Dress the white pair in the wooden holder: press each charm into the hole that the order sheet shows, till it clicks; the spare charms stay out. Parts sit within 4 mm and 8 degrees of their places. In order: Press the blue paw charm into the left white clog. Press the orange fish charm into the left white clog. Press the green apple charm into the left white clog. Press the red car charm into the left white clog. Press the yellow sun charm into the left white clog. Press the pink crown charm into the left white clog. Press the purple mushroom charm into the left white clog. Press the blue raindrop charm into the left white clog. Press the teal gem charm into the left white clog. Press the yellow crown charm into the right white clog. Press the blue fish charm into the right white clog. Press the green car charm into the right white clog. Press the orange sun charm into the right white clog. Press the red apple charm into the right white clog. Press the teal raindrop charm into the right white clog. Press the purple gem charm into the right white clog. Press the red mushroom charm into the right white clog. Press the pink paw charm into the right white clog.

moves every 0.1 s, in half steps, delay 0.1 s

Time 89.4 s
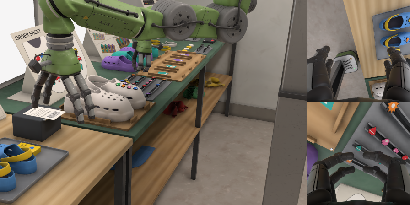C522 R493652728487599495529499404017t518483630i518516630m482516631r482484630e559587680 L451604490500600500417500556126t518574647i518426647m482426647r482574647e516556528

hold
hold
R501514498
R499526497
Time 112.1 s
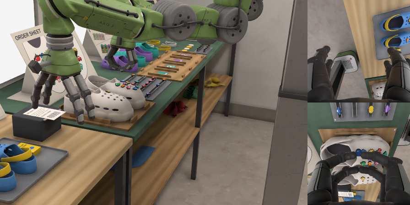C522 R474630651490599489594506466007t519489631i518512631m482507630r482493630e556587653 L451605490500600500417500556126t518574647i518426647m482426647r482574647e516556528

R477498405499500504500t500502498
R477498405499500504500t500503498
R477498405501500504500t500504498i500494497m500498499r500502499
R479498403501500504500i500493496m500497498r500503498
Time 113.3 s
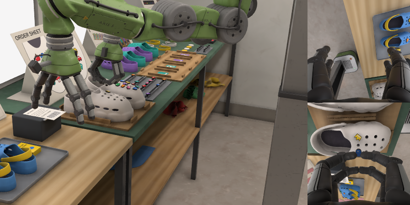C522 R464630611485598490593510466007t519489631i518512631m482507628r482493629e547583637 L451605490500600500417500556126t518574647i518426647m482426647r482574647e516556529

hold
R500508500
R499524502
R497532501
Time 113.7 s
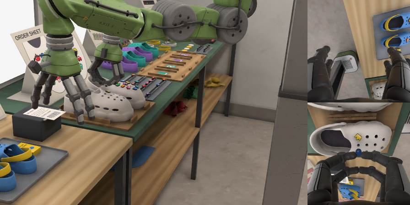C522 R464630611485598490593510466007t519489631i518512631m482507628r482493629e546583637 L451605490500600501417500556126t518574647i518426647m482426647r482574647e516556528

R499530502500500500500
R501522503
R501516503
R501510503
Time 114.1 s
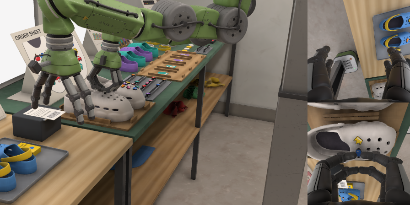C522 R463637611486598490594510466007t519489631i518512631m482507628r482493629e546584637 L451605490500600500417500556126t518574647i518426647m482426647r482574647e516556528

R502506501
R502504501
hold
hold
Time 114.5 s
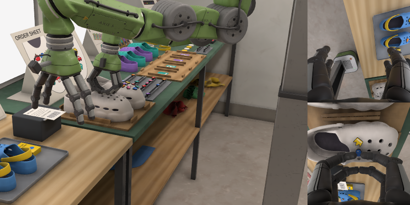C522 R463639611486598490594510466007t519489631i518512631m482507628r482493629e546584637 L451605490500600501417500556126t518574647i518426647m482426647r482574647e516556528

hold
hold
hold
R504496501
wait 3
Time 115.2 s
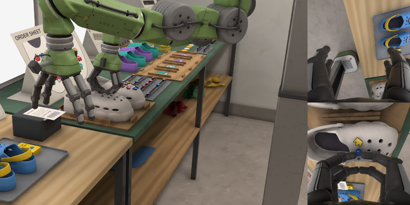C522 R463639611486598490593510466007t519489631i518512631m482507628r482493629e546585637 L451605490500600501417500556126t518574647i518426647m482426647r482574647e516556528

R504510501
R506520502
R508520503
R508524503i500491496m500496498r500504498
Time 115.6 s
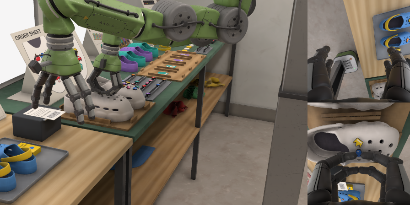C522 R463640611485598490593511466008t519489630i518512630m482507628r482493629e547585637 L451605490500600501417500556126t518574647i518426647m482426647r482574647e516556528

R507524505t500508497i500487494m500493496r500507496
Rt500509497m500492496r500508496
Rt500509497i500486494
hold
R508518503
R508506503
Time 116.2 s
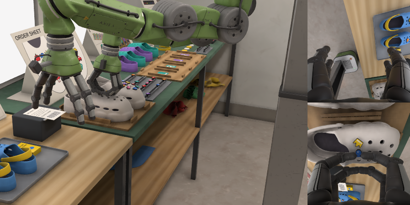C522 R463640611485598491593511466008t518489629i518512629m482506628r482494628e546585637 L451605490500600501417500556126t518574647i518426647m482426647r482574647e516556528

R506494502t500507498i500489496m500494497r500506497
R504492501496500501500t500503499i500496498m500498499r500502499
R504492501493500502500t500499499i500501499m500501500r500499500
Rt500498499i500502499m500501500r500499500
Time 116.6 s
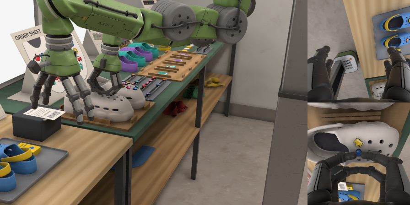C522 R463639611485598489594510466007t519489631i518512631m482506628r482494629e547585637 L451605490500600500417500556126t518574647i518426647m482426647r482574647e516556528

R504492501t500497499m500501500r500499500
R504488501t500499500m500504500r500496500
R505478504t500499500i500501500m500506501r500494501
R509466522t500497500i500503500m500508501r500492501
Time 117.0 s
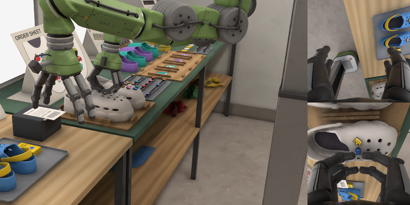C522 R463637611485598488593510466011t518486630i518514630m482509629r482491629e547585637 L451605490500600501417500556126t518574647i518426647m482426647r482574647e516556528

R516460544t500497500m500506501r500494501
R523470572t500498501m500504501
R526486592499500496500
R527494603
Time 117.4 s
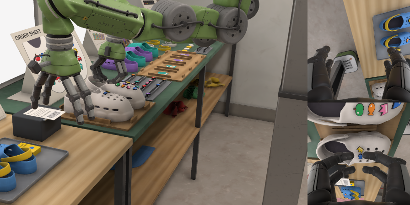C522 R466631622485598488593510466017t518484630i518516630m482516630r482484630e550586641 L451605490500600501417500556126t518574647i518426647m482426647r482574647e516556528

R526496605500500494500
R527498603
R527498603500500494500
R527498603
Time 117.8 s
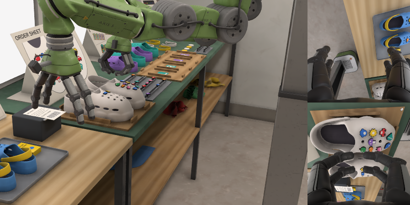C522 R471630643488598487594507466017t518484631i518516630m482516630r482484630e554587649 L451605490500600501417500556126t518574647i518426647m482426647r482574647e516556528

R527500603502500494500
R527510601502500494500
R526522599499500496500
R523540591499500496500
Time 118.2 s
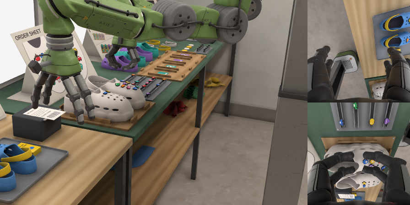C522 R477632664492599487594503466017t518484631i518516630m482516630r482484630e556587657 L451605490500600501417500556126t518574647i518426647m482426647r482574647e516556528

R521556584501500496500
R519570571501500496500
R517574559501500496500
R512564538
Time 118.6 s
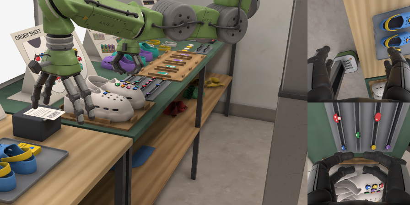C522 R480642680495599486594500466017t518484631i518516630m482516630r482484630e556588663 L451605490500600501417500556126t518574647i518426647m482426647r482574647e516556528

R508550520
R504528506
hold
hold
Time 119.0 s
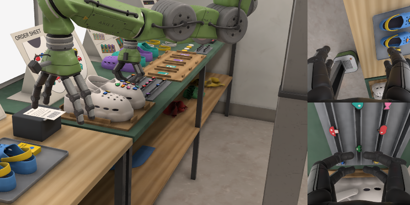C522 R481653685496599487594500466017t518484631i518516630m482516630r482484630e556589665 L451605490500600501417500556126t518574647i518426647m482426647r482574647e516556528

hold
R504514499
R504528499
R504526499
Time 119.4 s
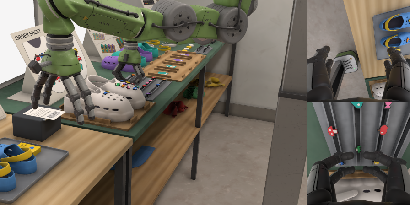C522 R482655685496599487594500466017t518484631i518516630m482516630r482484630e556590665 L451605490500600501417500556126t518574647i518426647m482426647r482574647e516556528

R502516501499500502500t500504500i500498500m500498500r500502500
R502508501t500506500i500496500m500496500r500505500
Rt500506500i500496500m500495500
R502500501i500496500m500495500r500505500
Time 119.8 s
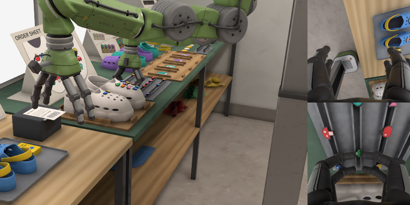C522 R482659685495599487594500466012t519487631i518515630m482515630r482486630e556590665 L451605490500600501417500556126t518574647i518426647m482426647r482574647e516556528

Rt500500498i500498499m500499499r500501499
Rt500503497i500493496m500495497r500505497
Rt500506495i500489493m500492494r500508494
R502490501t500508496i500488494m500491495r500509495
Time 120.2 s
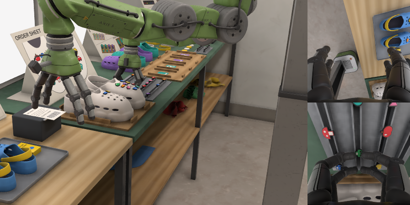C522 R482659685495599487594500466010t519487630i518514630m482509628r482491628e556590664 L451605490500600501417500556126t518574647i518426647m482426647r482574647e516556528

R503476499t500509496i500487494m500493497r500507497
R502452494t500509495i500487493
R503432486
R500418466501500503500
